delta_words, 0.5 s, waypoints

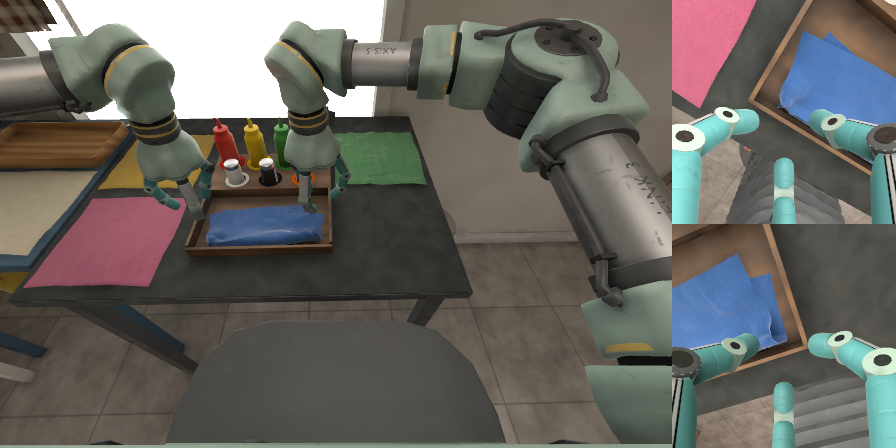R -34 383 391, 5 100 -2, 68 -4 -74, 46, tips 0 -31 147, 27 15 147, -27 15 146. L -270 376 364, -9 100 2, 43 2 90, 46, tips 0 31 147, 27 -16 147, -27 -16 147. Base. Head 0 50. Camera 511, 0 77 64, 100 0 0

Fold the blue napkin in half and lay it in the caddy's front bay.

R left 6 down 15 away 6 tipnear 3 ccw 18 tipleft 4 close 1t500500500i500500500m501501500 L tipaway 0 close 1t500500500i500500500m500500500 B500500500
